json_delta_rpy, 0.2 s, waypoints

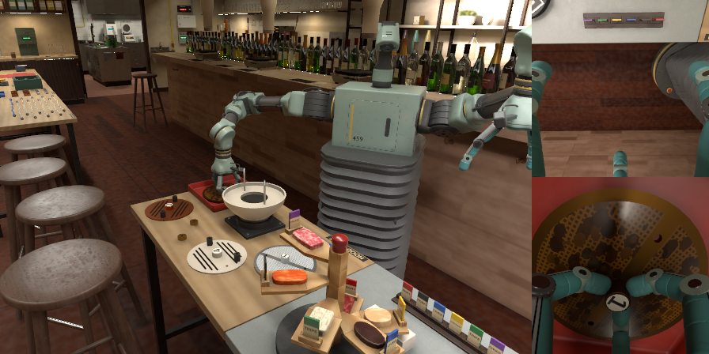R 226 -514 791, 0 0 -100, 69 -72 0, 18, tips 0 -19 132, 13 8 132, -15 10 132. L 527 363 1141, 0 0 -100, 0 -100 0, 142, tips 0 82 147, 71 -41 147, -71 -41 147. Base. Camera 1375 260 1411, -82 -43 -37, -46 89 0

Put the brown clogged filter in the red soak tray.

{"right": {"position": {"x": -0.5, "y": 0.1, "z": -1.3}, "rotation": {"roll": 0.0, "pitch": -0.1, "yaw": 0.1}, "grip": 0.15, "thumb": {"thumb_x": 0.0, "thumb_y": -2.0, "thumb_z": 0.0}, "index": {"index_x": 2.0, "index_y": 1.0, "index_z": 0.0}, "middle": {"middle_x": -2.0, "middle_y": 1.0, "middle_z": 0.0}}, "left": {"position": {"x": -0.1, "y": 0.3, "z": 0.3}}}
